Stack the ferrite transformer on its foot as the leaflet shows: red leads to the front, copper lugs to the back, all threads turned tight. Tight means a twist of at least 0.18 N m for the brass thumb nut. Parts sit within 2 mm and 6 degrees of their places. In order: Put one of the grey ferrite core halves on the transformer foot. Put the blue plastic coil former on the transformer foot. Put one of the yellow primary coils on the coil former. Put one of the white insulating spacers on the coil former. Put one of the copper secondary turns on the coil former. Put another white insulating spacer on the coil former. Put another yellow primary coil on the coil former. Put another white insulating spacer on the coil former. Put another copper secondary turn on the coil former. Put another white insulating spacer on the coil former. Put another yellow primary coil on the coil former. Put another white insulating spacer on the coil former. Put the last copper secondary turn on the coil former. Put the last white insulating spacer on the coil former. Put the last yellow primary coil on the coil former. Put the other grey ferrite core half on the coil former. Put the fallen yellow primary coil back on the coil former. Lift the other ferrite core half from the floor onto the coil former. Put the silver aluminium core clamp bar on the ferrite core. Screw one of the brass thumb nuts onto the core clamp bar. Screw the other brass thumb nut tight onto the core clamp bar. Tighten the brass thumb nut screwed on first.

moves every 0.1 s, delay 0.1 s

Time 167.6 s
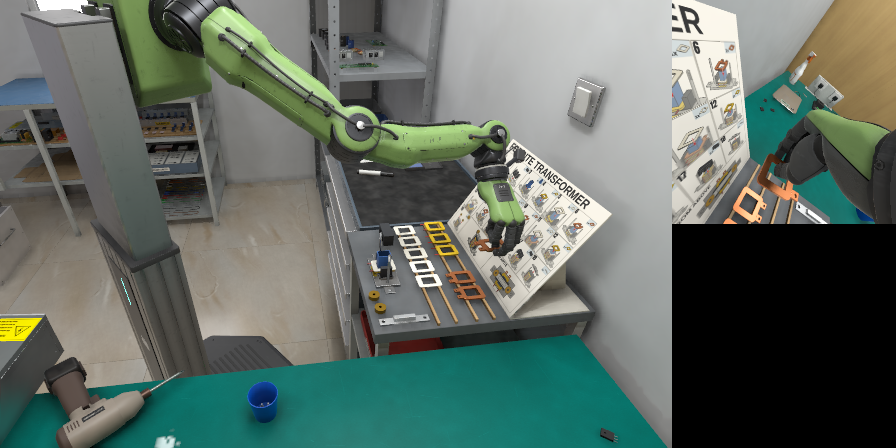C533 R580627433496600496523497403004t515537624i523556625m506556625r490538562e504570443

B500500564
R499499500 B500500559
B500500548
B500500532
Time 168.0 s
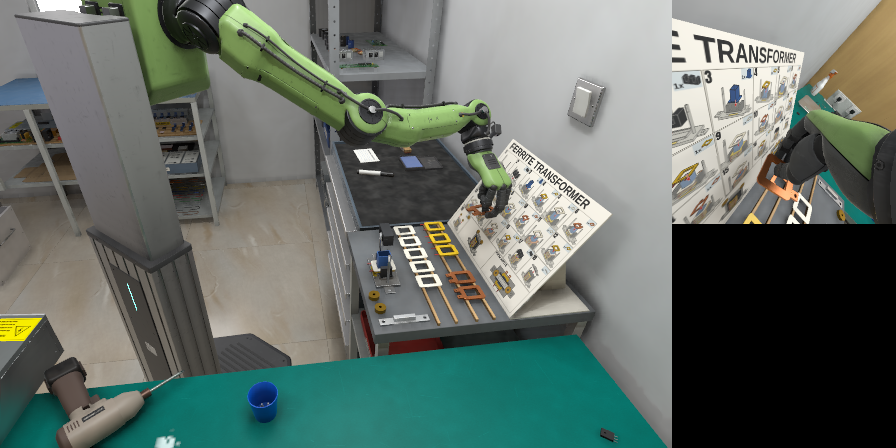C533 R585627467497600495540497408004t515537624i523556625m506556625r490538562e508571463

R500500498 B500500514
R501500497
hold
hold
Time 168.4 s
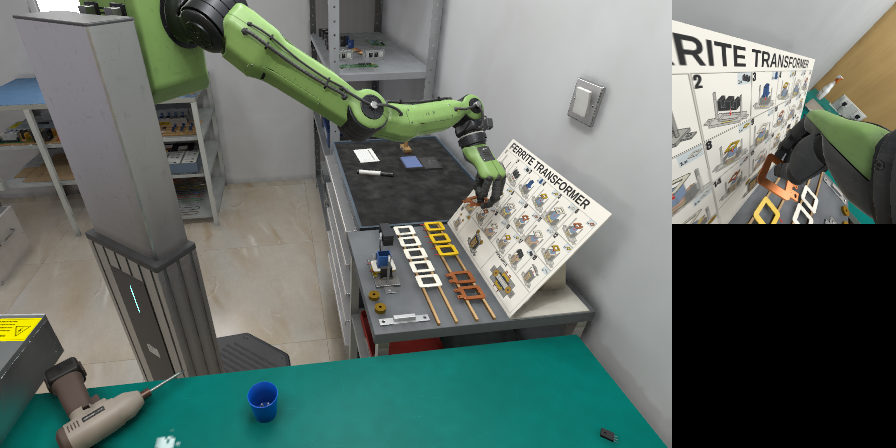C533 R585627471497600495542497409004t515537624i523556625m506556625r490538562e508570466

hold
hold
R495503495498499498500
R491507488495497497500
